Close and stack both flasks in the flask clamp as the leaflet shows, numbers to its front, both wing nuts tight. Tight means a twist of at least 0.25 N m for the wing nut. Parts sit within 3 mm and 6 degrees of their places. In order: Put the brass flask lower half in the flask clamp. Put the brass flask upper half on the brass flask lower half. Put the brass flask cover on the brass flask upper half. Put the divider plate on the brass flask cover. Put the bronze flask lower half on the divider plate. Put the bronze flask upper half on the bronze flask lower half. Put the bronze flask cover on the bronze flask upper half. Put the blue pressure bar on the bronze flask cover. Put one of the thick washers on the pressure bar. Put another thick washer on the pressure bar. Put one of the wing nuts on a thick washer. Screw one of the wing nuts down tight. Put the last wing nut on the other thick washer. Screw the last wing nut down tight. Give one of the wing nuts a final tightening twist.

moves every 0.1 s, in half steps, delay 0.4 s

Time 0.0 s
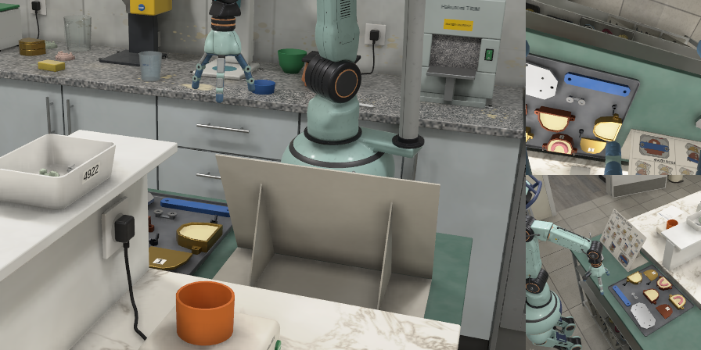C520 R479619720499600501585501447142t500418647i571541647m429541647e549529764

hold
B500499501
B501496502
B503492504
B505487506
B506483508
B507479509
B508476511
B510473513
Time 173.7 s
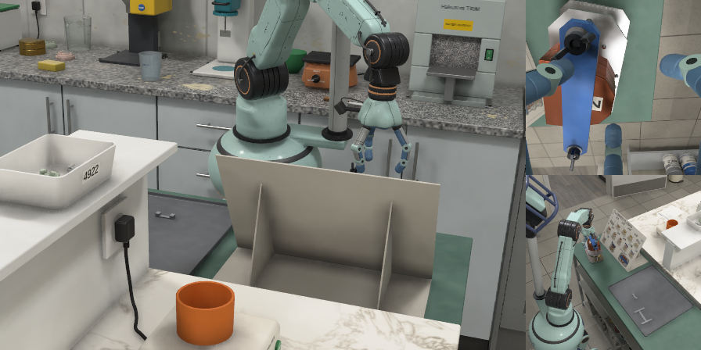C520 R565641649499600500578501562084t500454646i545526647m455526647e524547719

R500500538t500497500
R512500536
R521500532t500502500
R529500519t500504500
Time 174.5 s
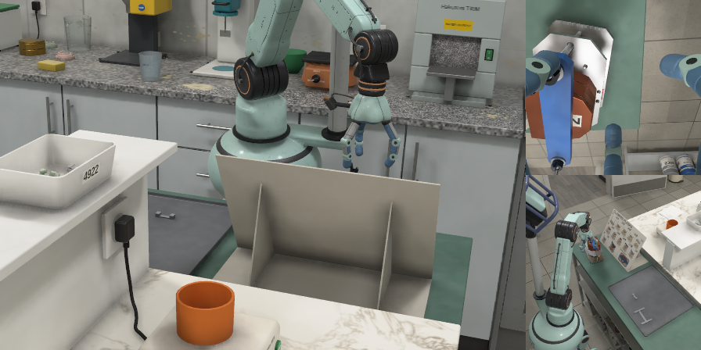C520 R564641660499600499578501563091t500442647i545526647m455526647e522542726

R503500460t500504500
R490500460
R477502466t500498500
R469500481t500496500
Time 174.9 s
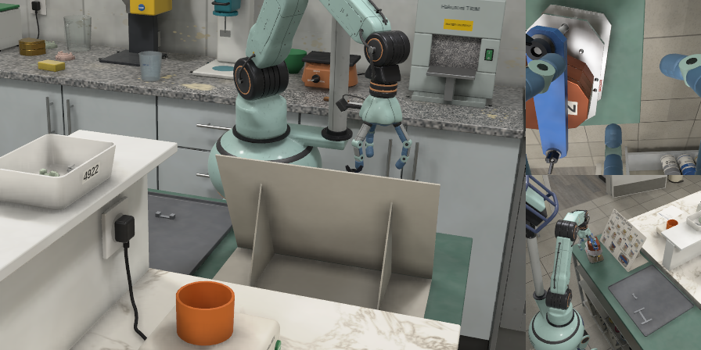C520 R569641656499600500578501562086t500451647i545526647m455526647e525545722

R466500494t500494500
R470500511t500493500
R475500526t500493500
R486500534t500494500
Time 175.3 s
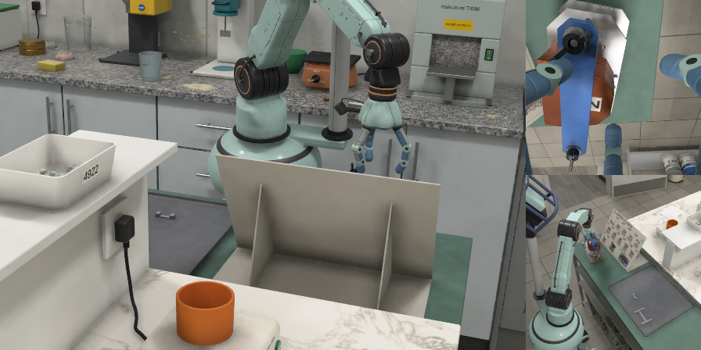C520 R565641649499600500578501562084t500454646i545526647m455526647e525547719

R497500540t500496500
R510502538
R521500532t500502501
R529500519
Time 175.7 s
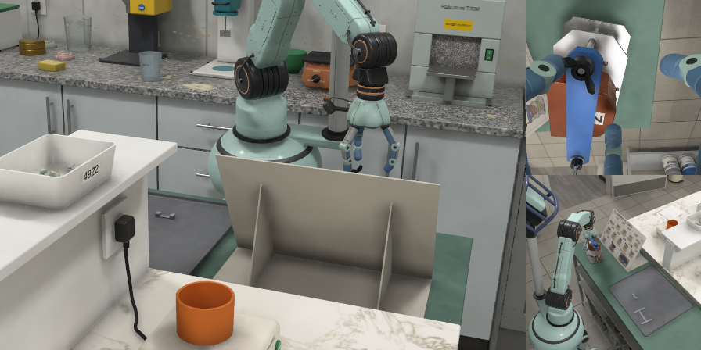C520 R560641653500600499578501563089t500446646i545526647m455526647e521544723

R534500506t500506501
R532500491t500507500
R526502478t500508500
R516502464t500507500
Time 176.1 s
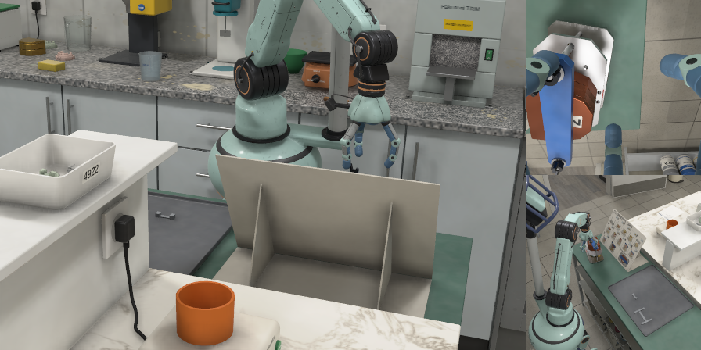C520 R564641660499600499578501563092t500442647i545526647m455526647e522542726

R505500458t500505500
R490500460
R479500466t500498500
R471500479t500495500
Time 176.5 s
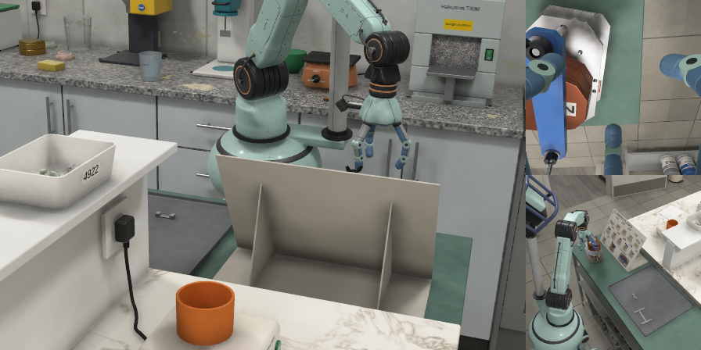C520 R569641656499600500578501562086t500450647i545526647m455526647e525545722

R467502492t500493500
R468502509t500492500
R474500522
R484500534t500494500
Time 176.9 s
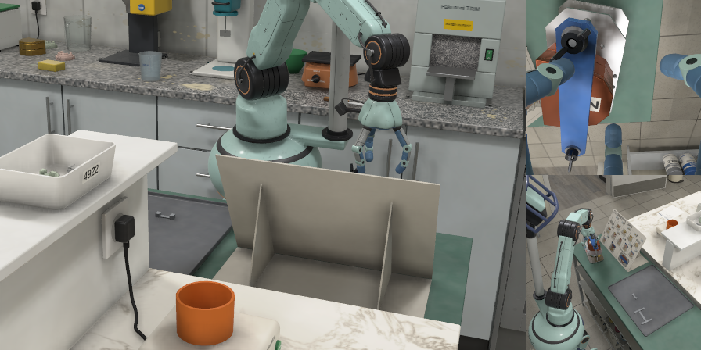C520 R566641649499600500578501562083t500455647i545526647m455526647e525548719

R495500540t500496499
R510500538
R521500534t500502500
R529500521t500504500
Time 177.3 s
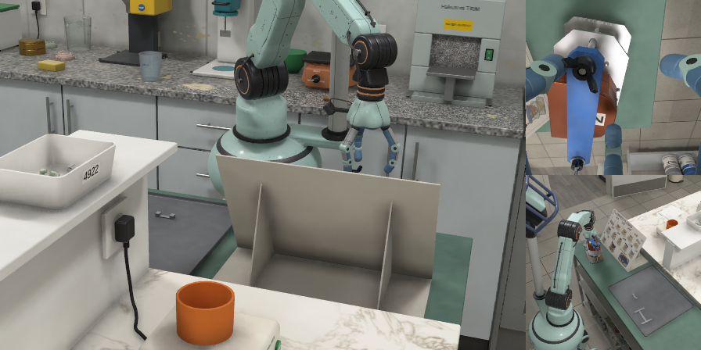C520 R560641653500600499578501563089t500446647i545526647m455526647e521544723

R533500508t500506501
R532500491t500507501
R526500478t500508500
R518500466t500507500
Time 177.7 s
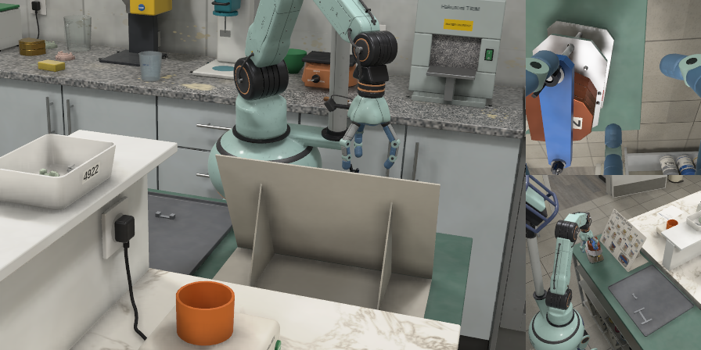C520 R564642660499600499578501563092t500442646i545526647m455526647e522542726

R507500461t500505500
R492500460
R484502465t500498500
R486502477t500495500
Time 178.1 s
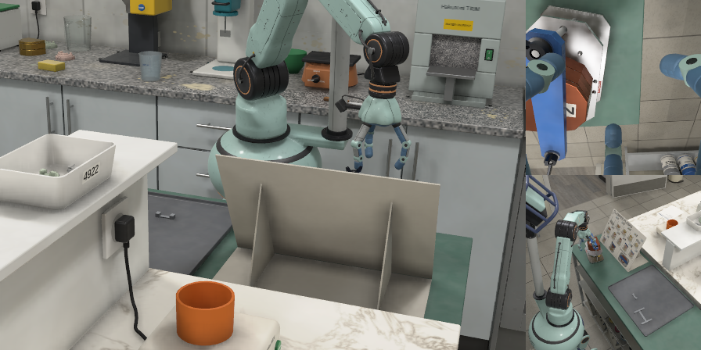C520 R569642656499600500578501562086t500450646i545526647m455526647e525545723

Rt500493500
Rt500491501
Rt500490501
R496500497t500489501
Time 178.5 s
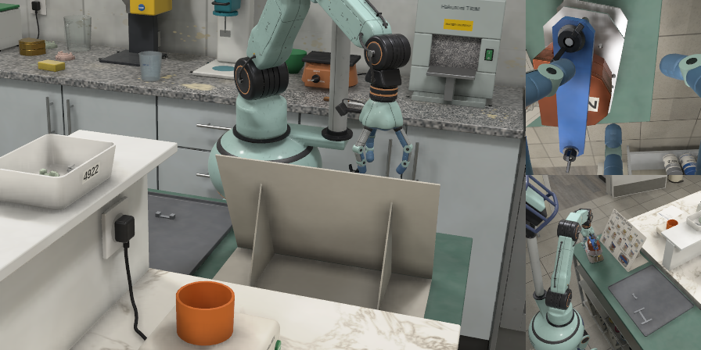C520 R567642650499600500578501562082t500456646i545526647m455526647e526548719

R492500497t500489500
R481500495t500489500
R472500495t500491499
R482492497t500491499
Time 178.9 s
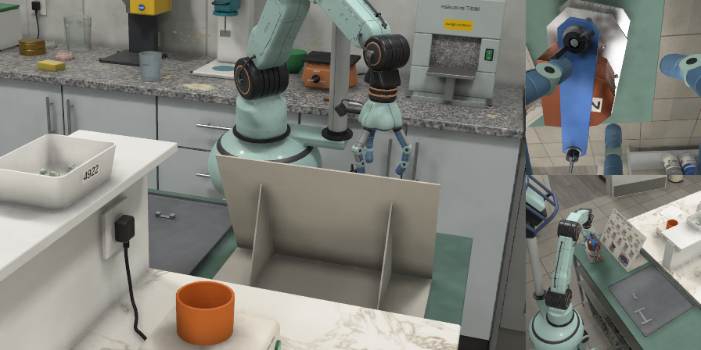C520 R567642649499600500578501562085t500452647i545526647m455526647e525548719

R496486501
R504490503t500501500
Rt500505501
Rt500506501
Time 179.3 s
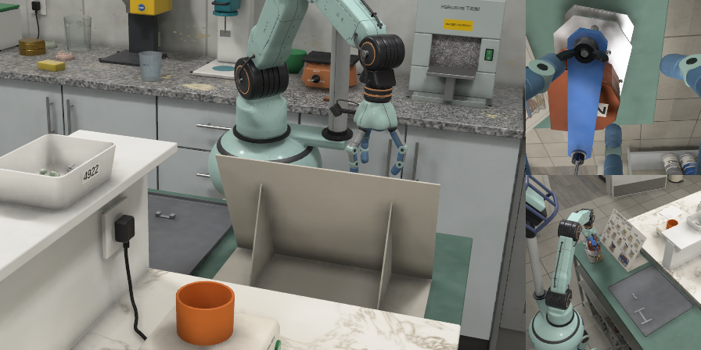C520 R564641649500600500578501563091t500443646i545526647m455526647e524547719

hold
R500498500t500505500i498499500m502499500
R500492500t500500499i500500499m501500500
R498486500500496500500t500506499i492495499m509495499
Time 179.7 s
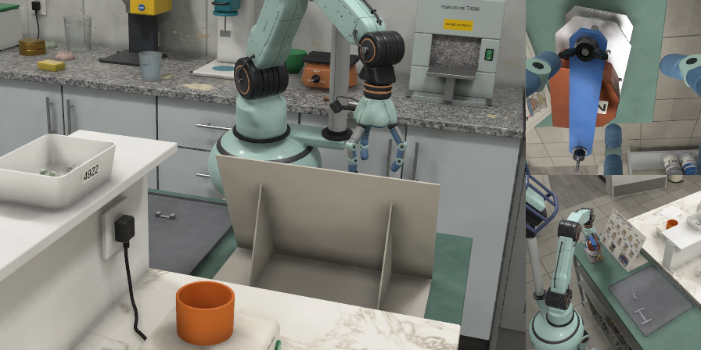C520 R564640649499600499578501562090t500444647i545526647m455526647e524547720

R494488497500484500500t500515498i480488496m520488496
R490494496500472500500t500518498i479488496m521487495
R487500496500462500500t500503501i499499501m500500501
R485500495500458500500t500497500i508504501m492505501
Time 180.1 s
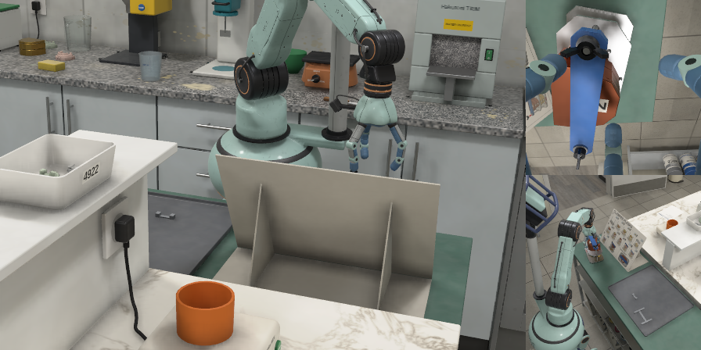C520 R564638649499600499577501563084t500448646i543525646m458524646e524547720

R485500495500458500500t500496499i509505500m490506500
R484500497500458500500t500502495i502501495m498502495
R484500497500458500500t500506499i494497498m506497498
R485500495500456500500t500502498i497499495m503498495
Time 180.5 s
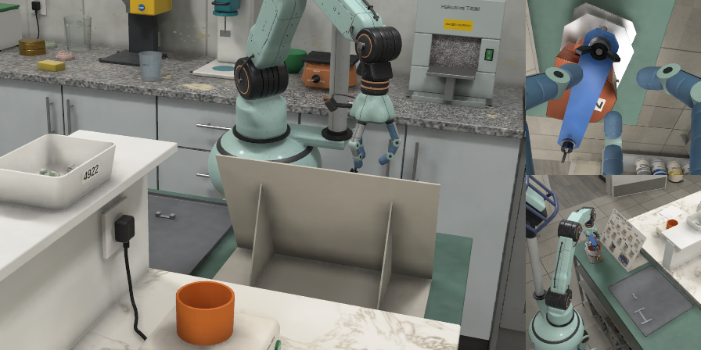C520 R561637648499600499558501581060t500459646i532518645m469518645e522546720

R487502496500458500500t500503497i500501500m500499500
R487502496500458500500t500506497i494497498m506496498
R485500495500458500500t500500498i498499495m501499495
R487500496500462500500t500501495i499499494
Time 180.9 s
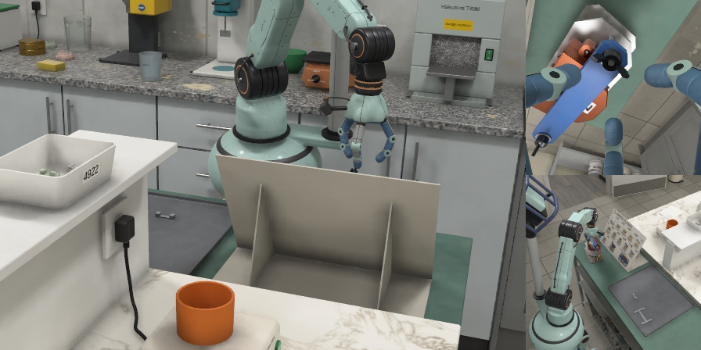C520 R558637647500600500529501596056t500463643i531518642m470518641e521546720

R492500499500478500500t500501496i502501500m498502500
Rt500509496i491495497m509495497
Rt500499500i501500499m500500499
Rt500500501i498499498m502499498
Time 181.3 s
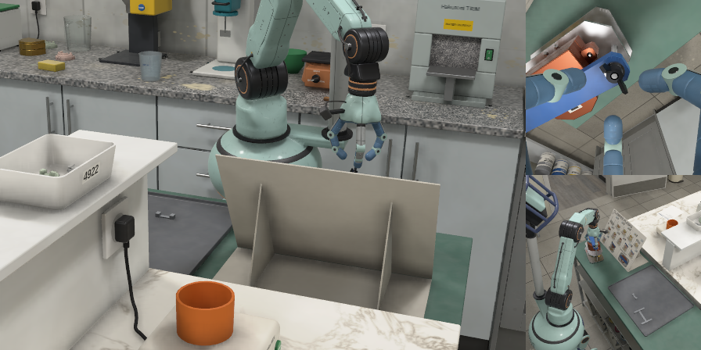C520 R555638646500600500498500600050t500465639i528516636m472516636e520546720

Rt500496500i503502497m497502497
R500506500500496500500t500501496
R500512500500492500500t500503496i499499498m501500498
R500514500500492500500t500505497i496497498m504497498
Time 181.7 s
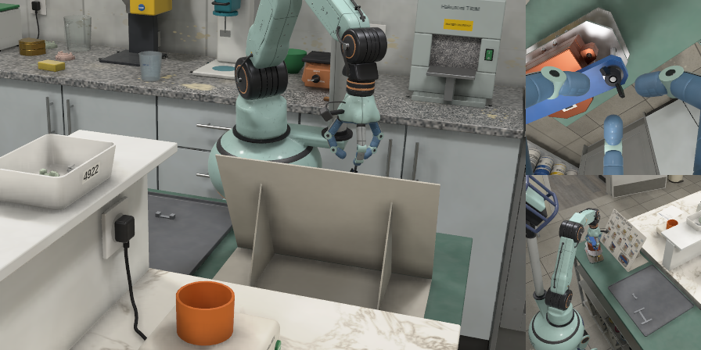C520 R554638647500600500495500600046t500468636i526515635m474515635e520546720

R500514500498492500500t500502500i499499500m502499500
R500520500t500502499i495497498m505497498
R500528500500498500500t500500501i501501501m499501501
R500530500i501501501
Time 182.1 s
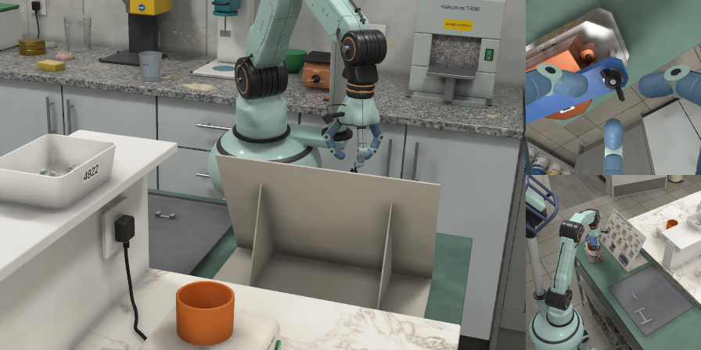C520 R554640646500600500491500600043t500470632i525515632m475515632e520546720

R500526500t500499500
R500514500
hold
R500500500t500502500i499499500m501499500
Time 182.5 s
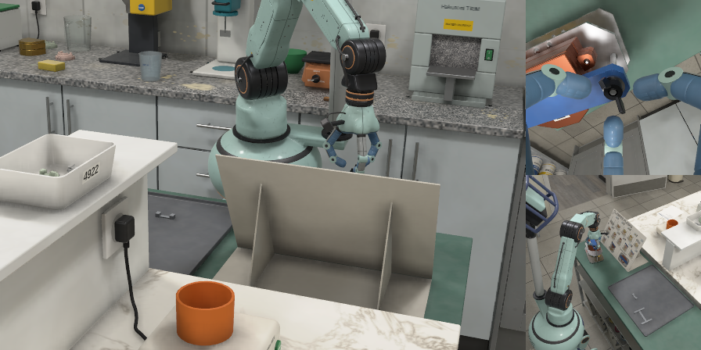C520 R555645646500600500488500599040t500471633i524514632m476514632e520547718

Rt500513500i490494500m510494500
hold
Rt500510500i490494500m510494500
Rt500499499i497498498m503498498
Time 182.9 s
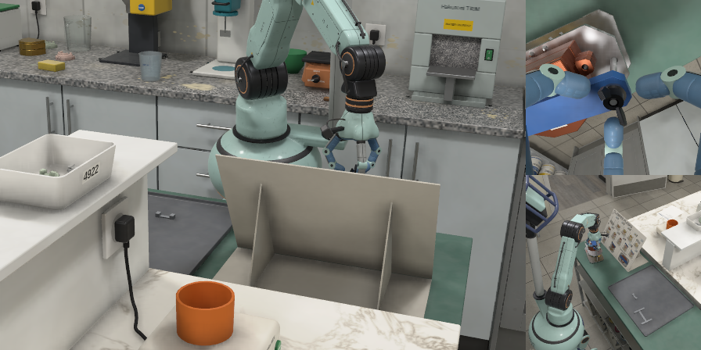C520 R555647646500600499488501599041t500471632i525514633m475515633e521548718

Rt500502497i493496494m507496494
Rt500504495i491495492m509495492
Rt500503497i494497495m506497495
Rt500503498i493496496m507497496
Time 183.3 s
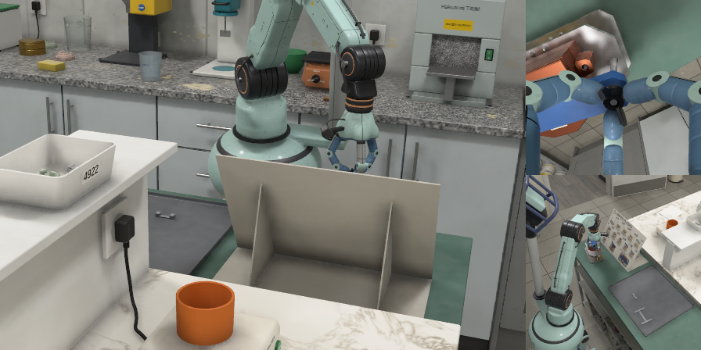C520 R555647646500600499488501599018t500483633i514508633m485508633e521548718

Rt500504498i491495494m509496494
Rt500505497i491495493m510496493
Rt500509496i487493492m513494492
R500500498500528500500t500510495i485491490m515493490
R500504498500570500500t500508496i487493492m513495492
R498506500500598500500i486493491m512494491
R498506500502608500500
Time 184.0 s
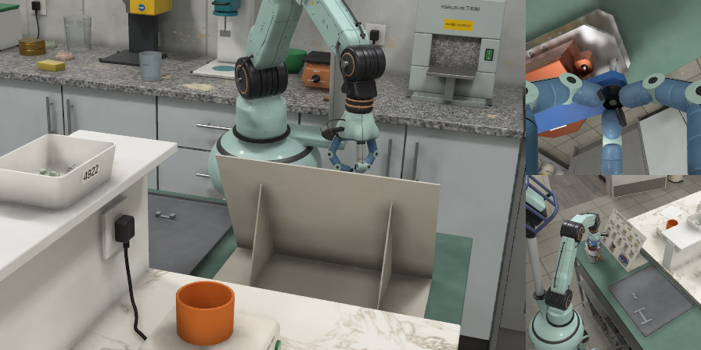C520 R555647647500600499488500599014t500484630i513507630m487506630e521548718

R498506500502608500500t500508495i485493490m512493490
R498506500502610500500
R498506502500608500500i485494491m511494491
R498506502500608500500
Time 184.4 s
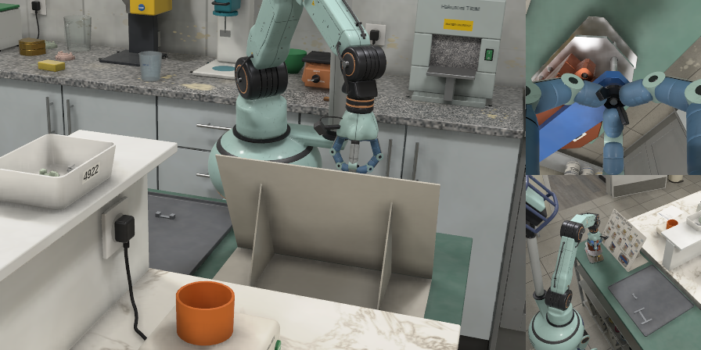C520 R555647646499600499540501592012t500485631i513507630m489506631e521548717

R498506502502608500500
R498506502502610500500t500507496i486495492m510494492
R500506502500610500500
R499506504500610500500m509494493
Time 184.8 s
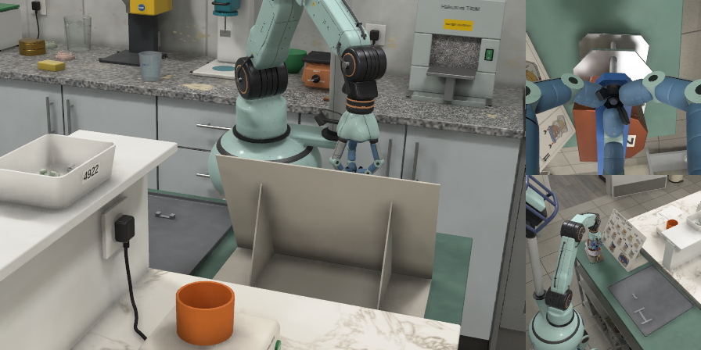C520 R555647646499600500594501535012t500485631i514506630m489507630e521548717

R501506504500608500500
R501506504502610500500
R503506505502608500500t500506496i484497491m507493493
R505506505500610500500
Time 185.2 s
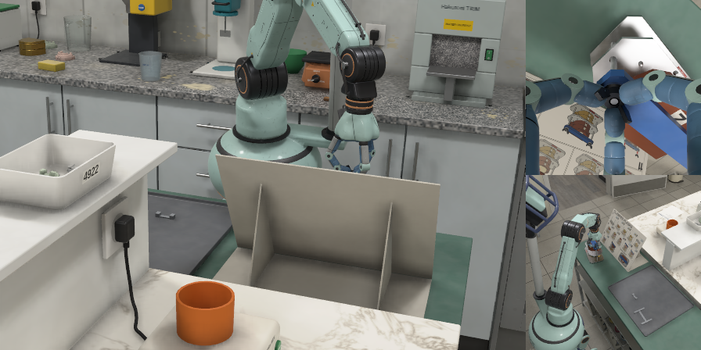C520 R554647646500600500590500456012t500485630i515506631m491507630e521548717

R506506503500584502500m505493495
R512506504500540502500t500507496i482495490m505495495
hold
R516506503
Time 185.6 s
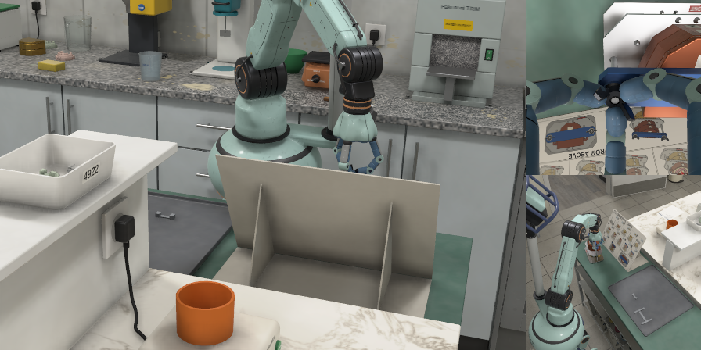C520 R553647646501600501532500405012t500485630i517505631m493507629e520548717

Rt500505497i480494490m503497498
R518504503502488502500t500502498i490498496m502499499
R518500503502462502500t500499500i499500500m500501500
R516498503502444502500t500498500i502501500m498502500
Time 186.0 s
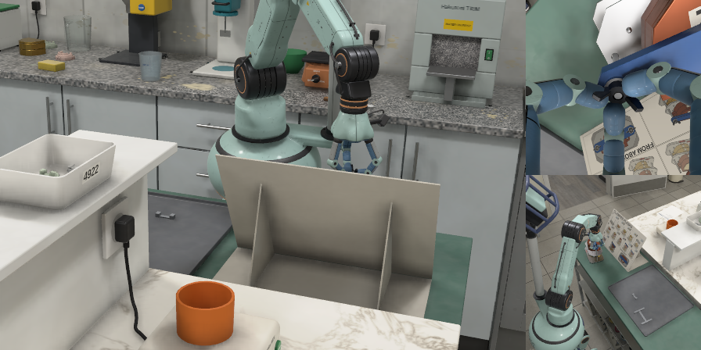C520 R552647646501600499507499400012t500487630i521504632m495504627e520547718

R513500504500438502500t500495500i505502500m498503499
R511500506500452502500t500487502i510507500m487509501
Rt500484502i505507500m482510503
Rt500484502i501506500m485508504
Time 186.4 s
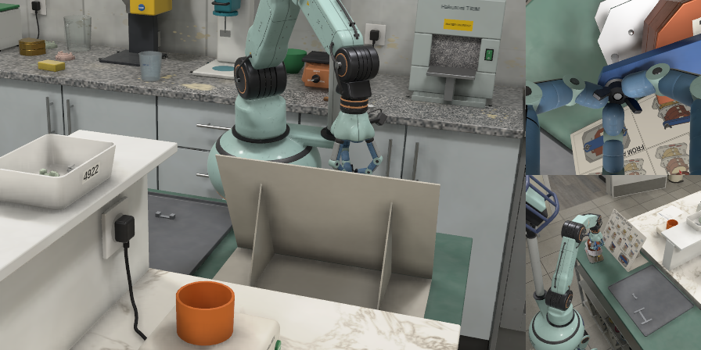C520 R553647646501600500527500404013t500486630i520505632m492504628e520548717

Rt500493501i498504500m493503503
Rt500500501m498501502
Rt500504500
R500500500
